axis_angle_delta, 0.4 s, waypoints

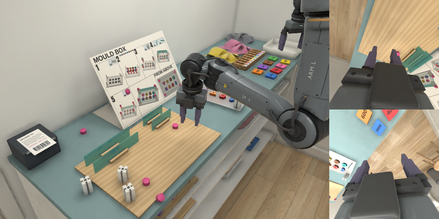R 619 -169 197, 0 0 -100, 0 -100 0, 94. L 284 424 95, 1 -1 -100, 52 85 -1, 41. Base. Camera -431 673 655, 81 -18 -57, -21 -98 1

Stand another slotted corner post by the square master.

right position: 0.0 0.0 0.0
left position: -7.3 12.7 0.0; rotation: 0.09 0.06 0.99 6.6
base: 0.0 0.0 0.0
